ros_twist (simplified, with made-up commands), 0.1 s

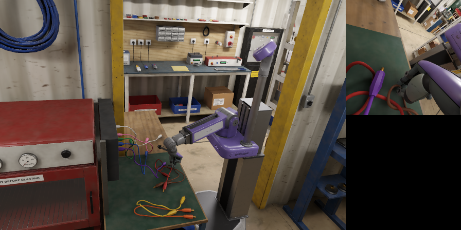R 463 102 17, 10 20 -97, -74 -64 -21, 0, tips 16 38 123, 24 53 121, 8 53 124, -8 28 67, -16 30 58. Base. Camera 954 1485 1157, -28 -85 -45, -96 28 8

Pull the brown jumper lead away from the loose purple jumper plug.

twist: {linear: {x: 0.005, y: 0.003, z: 0.017}, angular: {x: 0.01, y: 0.04, z: 0.22}}
gripper: {position: 0.000}
thumb: {thumb_x: 0.005, thumb_y: 0.010, thumb_z: -0.010}
index: {index_x: -0.002, index_y: -0.006, index_z: -0.012}
middle: {middle_x: -0.002, middle_y: -0.015, middle_z: -0.011}
ring: {ring_x: 0.000, ring_y: 0.000, ring_z: 0.000}
little: {little_x: -0.003, little_y: 0.010, little_z: -0.008}
cmd_vel: {linear: {x: 0.000, y: 0.000}, angular: {z: 0.00}}
